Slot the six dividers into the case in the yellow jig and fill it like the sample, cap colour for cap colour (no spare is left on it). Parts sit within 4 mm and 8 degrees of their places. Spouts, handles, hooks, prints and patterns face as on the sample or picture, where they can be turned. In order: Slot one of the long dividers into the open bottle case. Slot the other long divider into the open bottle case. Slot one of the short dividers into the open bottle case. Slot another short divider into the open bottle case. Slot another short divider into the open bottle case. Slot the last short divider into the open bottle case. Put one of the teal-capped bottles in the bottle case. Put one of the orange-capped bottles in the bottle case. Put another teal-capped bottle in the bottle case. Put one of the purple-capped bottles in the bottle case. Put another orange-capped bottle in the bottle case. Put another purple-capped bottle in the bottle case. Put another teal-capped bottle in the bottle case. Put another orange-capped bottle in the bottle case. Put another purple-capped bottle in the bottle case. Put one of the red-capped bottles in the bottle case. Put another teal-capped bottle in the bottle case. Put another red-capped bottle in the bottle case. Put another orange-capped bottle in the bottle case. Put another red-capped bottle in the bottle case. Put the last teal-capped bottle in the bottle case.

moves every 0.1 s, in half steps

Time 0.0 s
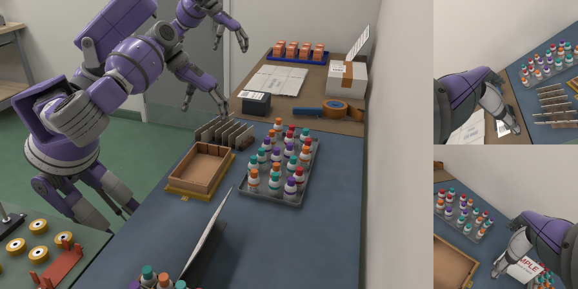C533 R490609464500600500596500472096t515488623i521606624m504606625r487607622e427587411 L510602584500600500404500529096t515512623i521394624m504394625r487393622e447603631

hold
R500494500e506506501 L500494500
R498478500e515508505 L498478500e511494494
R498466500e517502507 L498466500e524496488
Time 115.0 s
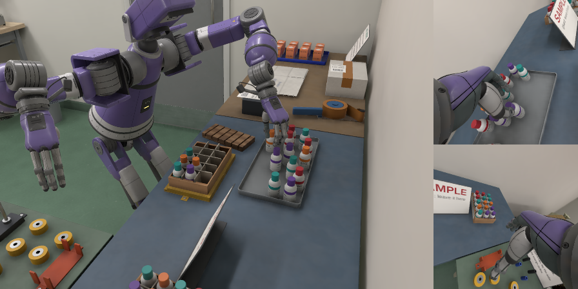C533 R406619411500600500541500409096t515488623i521606624m504606625r487607622e342605472 L546655500500600500451500587037t514480624i524427626m506428625r490460566e535582593

L521526504
L503516500
L499506499
hold
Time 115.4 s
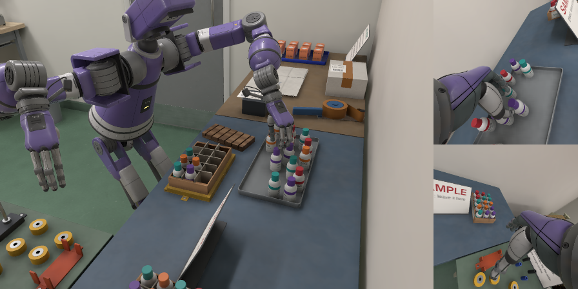C533 R406620411500600500541500409096t515488623i521606624m504606625r487607622e342605472 L549658500500600500451500587037t514480624i524427626m506428625r490460566e536585593

hold
L500512500t501495500i500506500m501505500
L499524499
L500530500t500495500i500507500m500505500
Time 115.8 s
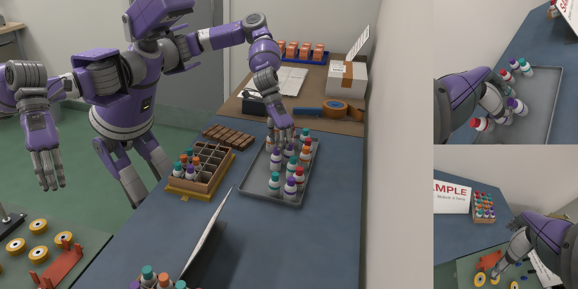C533 R407619411500600500541500409096t515488623i521606624m504606625r487607622e342605472 L549661500500600500451500587030t515476624i524432626m507431625r490460566e536586593

L500528500t500496500i500507500m500505500
L500522500t500496500i500507500m500505500
L500516500t500496500i500507500m500505500
L500508500t500496500i500507499m500505500
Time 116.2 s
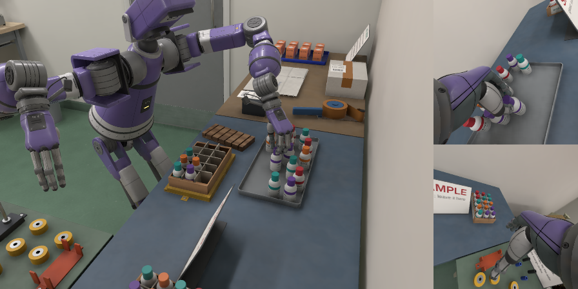C533 R407619411500600500541500409096t515488623i521606624m504606625r487607622e342605471 L549665500500600500451500587019t515472624i524439626m506437625r490460566e537589592

Lt500499500i500502499m500501500
Lt500494499i499503499m500502499
Lt501488497i498505498m500504498r500500497
L500490500t501484495i498508497m499506497
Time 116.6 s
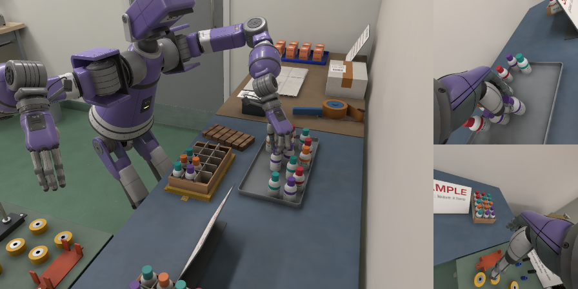C533 R407619411500600500541500409096t515488623i521606624m504606625r487607622e342605472 L549666500500600500451500587017t515471625i524440626m506438625r490460565e537589592

L497474500r500500497
L484450493i499509497m500508497r500500497e492466500
L467438485
L442444471r500500497
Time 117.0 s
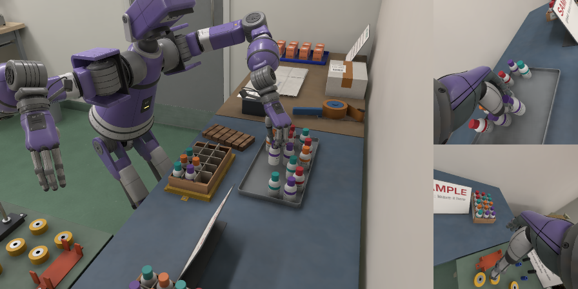C533 R407619411500600500541500409096t515488623i521606624m504606625r487607622e342605472 L546657499500600500451500587016t515470624i524441625m507438625r490459561e535584592

L422464463
L409474456t502485496i498508498r500499497e484474448
L405480454e480472441
L406484456e478478439
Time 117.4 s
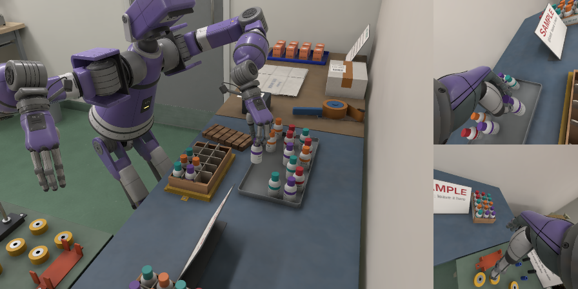C533 R407619411500600500541500409096t515488623i521606624m504606625r487607622e342605471 L528651490500600500451500587016t515471624i524442626m507438625r490459558e532578582

L403486456m499507497r500499498e474480435
L406486456e470480434
L406484456
L408486457
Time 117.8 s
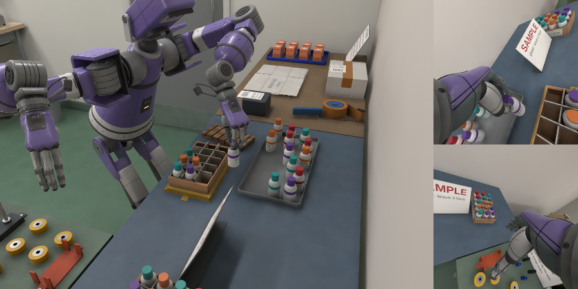C533 R407619411500600500541500409096t515488623i521606624m504606625r487607622e342605471 L508648481501600500451500587016t515471624i524442626m506438625r490458556e526574568

L406488456
L412494459e454492433
L423502464e457496441
L447512477e470500459
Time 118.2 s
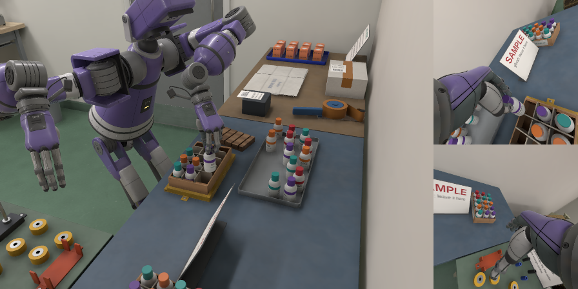C533 R407620411500600500541500409096t515488623i521606624m504606625r487607622e342605471 L490646473501600500451500587016t515471624i524442626m506438625r490458556e517573554

L477520489
L496516499
hold
L500500500
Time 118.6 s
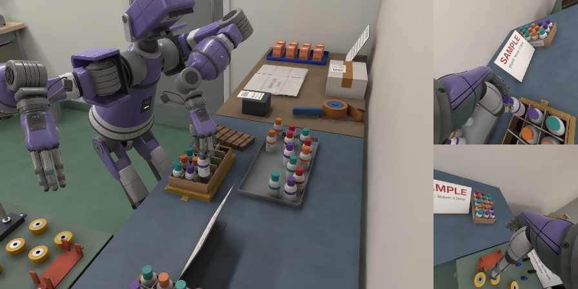C533 R407619411500600500541500409096t515488623i521606624m504606625r487607622e342605472 L486649471500600500451500587016t515471624i524442626m506438625r490458556e515574551

hold
hold
L499502499499500501500
L499506499496500501500
L499506499
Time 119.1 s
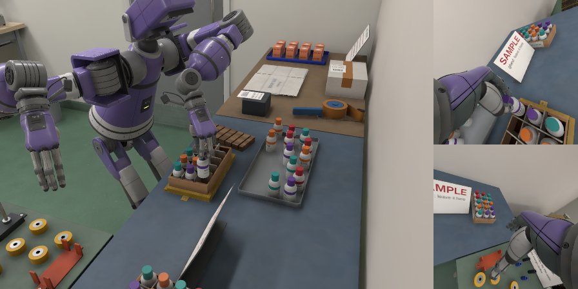C533 R407619411500600500541500409096t515488623i521606624m504606625r487607622e342605472 L486650471500600499451501587016t515471624i524442626m506438625r490458556e515575551

L500506500
L500514500
L500526500
L499536499
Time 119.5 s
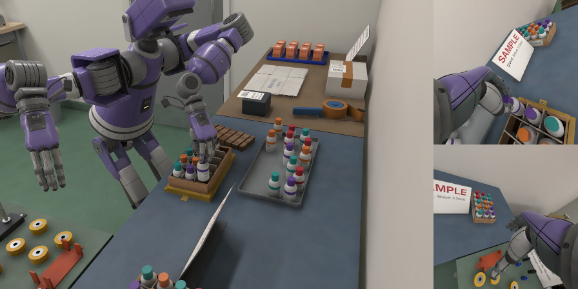C533 R407619411500600500541500409096t515488623i521606624m504606625r487607622e342605472 L486654471500600498451501587016t515471624i524442626m506438625r490458556e516577550

L500544497
L500546497e501526487
L500544500e500522489
L499534501e500518492
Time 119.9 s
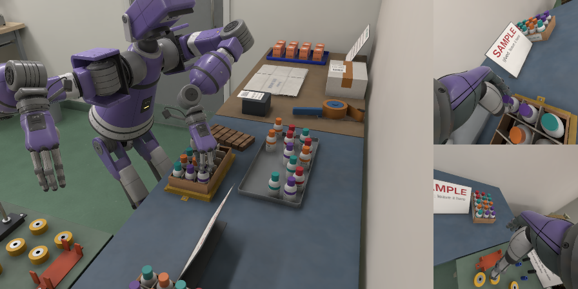C533 R407620411500600500541500409096t515488623i521606624m504606625r487607622e342605472 L486662470500600498451501587016t515471624i524442626m506438625r490458556e516582548

L500522500e500512494
L500510500
hold
hold
hold
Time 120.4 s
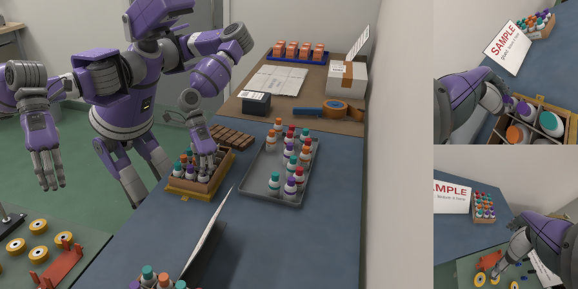C533 R407619411500600500541500409096t515488623i521606624m504606625r487607622e342605471 L486665470500600498451502587016t515471625i524441626m506438625r490458556e516584547

L500502500t501492499i499504499m500504499
Lt500499500i500501500m500501500
L500504500t500501500i500499500m500499500
L500500500t500502500i500498500m500498500
L500488500i500497500m500498500
L506470500t500502500i500497500m500497500
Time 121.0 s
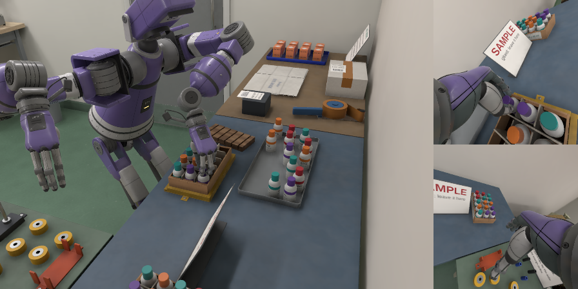C533 R407620411500600500541500409096t515488623i521606624m504606625r487607622e342605472 L486664470500600498451501587020t515473625i525439626m506436626r490458556e516583547

L534456497500504500500t500508500i500488500m500492500r500501504
L566450492500508500500m500492500r500502506
L595464489500520500500t500505500i499491499r500502508e535488553
L609480489500532500500t500501500e537502553
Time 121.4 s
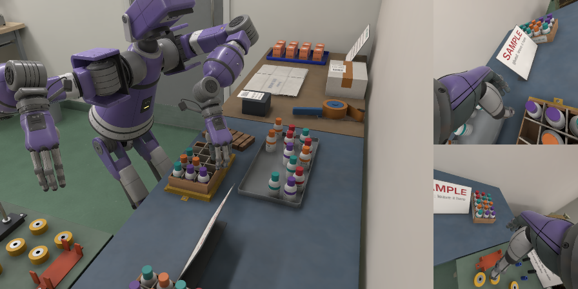C533 R406620411500600500541500409096t515488623i521606624m504606625r487607622e342605472 L501656469500600498460501592037t515480625i524428626m506428626r490460563e521580555

L617490489501538499500r500500504
L616494487501540499500
L616496487501542499500
L614496486501540499500r500500501
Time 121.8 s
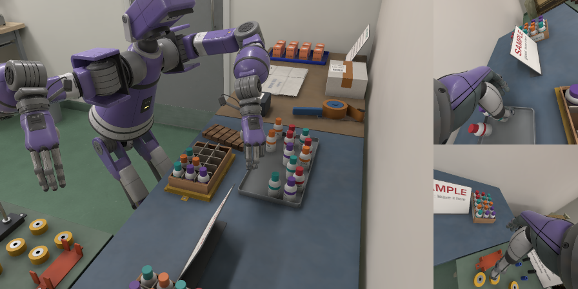C533 R407619411500600500541500409096t515488623i521606624m504606625r487607622e342605472 L525654466499600500487500599038t515480625i524427625m506428626r490460565e528587563

L610502487501532499500
L599510490500522497500
L564522495500512497500
L530528498
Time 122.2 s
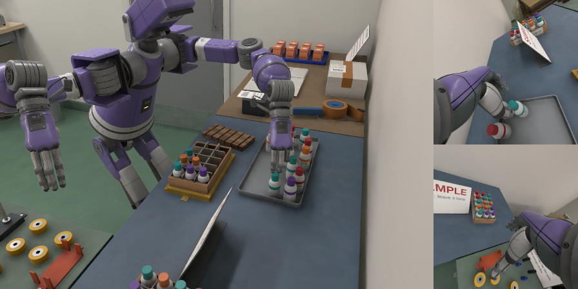C533 R407619411500600500541500409096t515488623i521606624m504606625r487607622e342605472 L542657465499600500501500600038t515480625i524427625m506428626r490460566e529600561

L507518499
hold
L501500499
hold
hold
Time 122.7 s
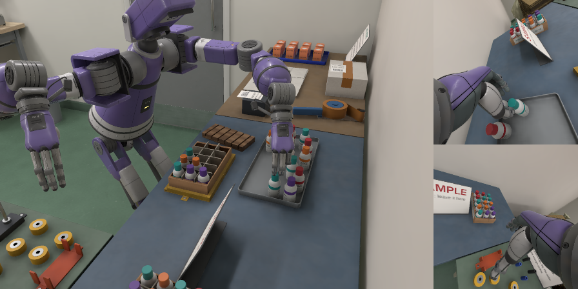C533 R407619411500600500541500409096t515488623i521606624m504606625r487607622e342605471 L543659464500600500501500600038t515480625i524427625m506428626r490460566e529602560

L500512500t500496500i500502500m500503500
L500522500t500494500i500504500m500506500e499504501
L499528501t500494500i500504500
L500526500t500494500i500504500m500506500
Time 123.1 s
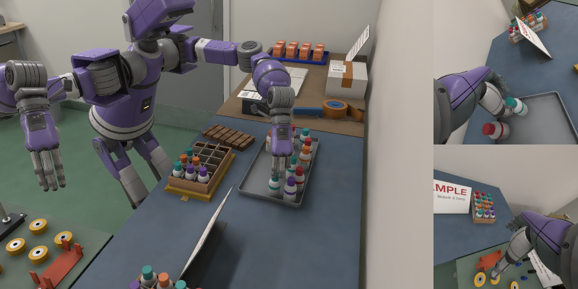C533 R407620411500600500541500409096t515488623i521606624m504606625r487607622e342605471 L543662464500600500501500600029t515475625i524430625m506432626r490460566e529603560

L500524500t500495500i500504500m500506500
L500516500t500495500i500504500m500506500
L500508500t500495500i500504500m500506500
L500504500t500500499i500504500m500501499
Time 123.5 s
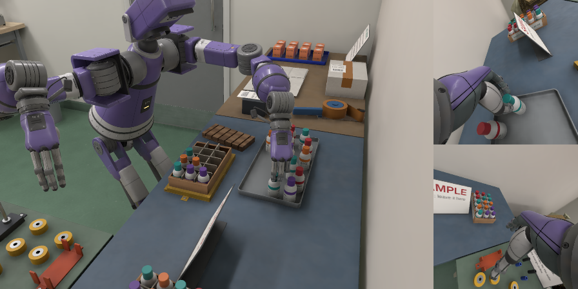C533 R407619411500600500541500409096t515488623i521606624m504606625r487607622e342605471 L543666464500600500501500600019t515470625i524435625m506438626r490460566e529605559

Li500504500m500500499
L499500499t500500499i500505500
L500488500t501492499i500501500m500504499
L499472501t501487498i499502499m500506499r500500497
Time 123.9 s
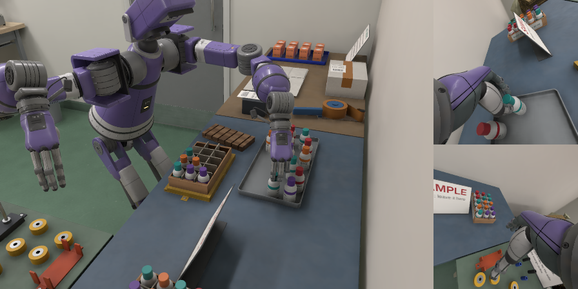C533 R407620411500600500541500409096t515488623i521606624m504606625r487607622e342606471 L543665464500600500501500600019t515472624i524438626m506438625r490460566e529605559

L486452511t501490498i499500499m500504499
L469438523i499503498m500505498r500500497
L447444540500506500500t500491497i499505498m500506497r500500497e518442551
L431464553499514501500t500489497i499506498m500507497r500500497e519454558
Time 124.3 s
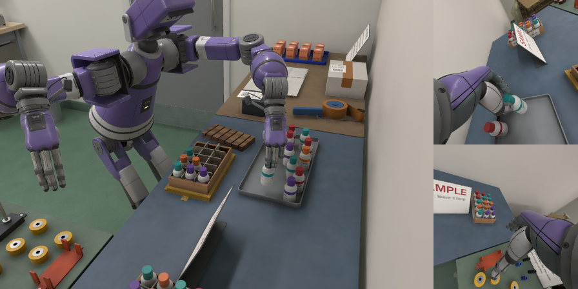C533 R407620411500600500541500409096t515488623i521606624m504606625r487607622e342606471 L537654469501600500503500600017t515469624i524436625m506439625r490460563e531596566

L421476560500520503500t500487496e518466562
L420482562501522501500t501486496i499506498m500508497r500499497e512472554
L417486565501524501500t501485496
L414486565501526501500m499508497r500499497
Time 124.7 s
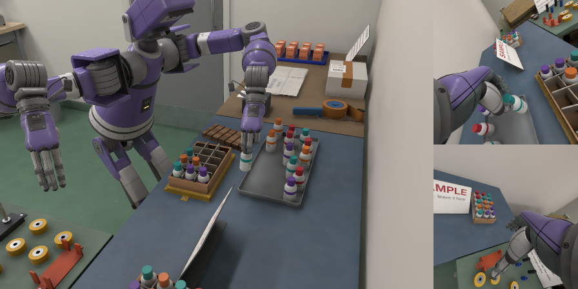C533 R407620411500600500541500409096t515488623i521606624m504606625r487607622e342605471 L520650482500600500518500598016t515469624i523437625m507439625r490459559e534589578

L416486563500526500500e506484545
L416486563501526501500r500499498e502478538
L416486563501524501500e500482534
L417488562501522501500e500486531
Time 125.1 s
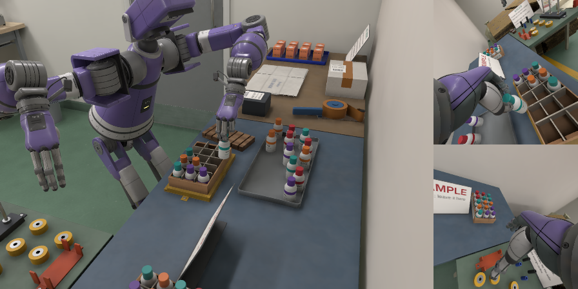C533 R407620411500600500541500409096t515488623i521606624m504606625r487607622e342606471 L502647495500600499535500594016t515469624i523436625m506439625r490458556e535585587

L423494559501518501500
L431502550501512501500
L454514533
L479520516
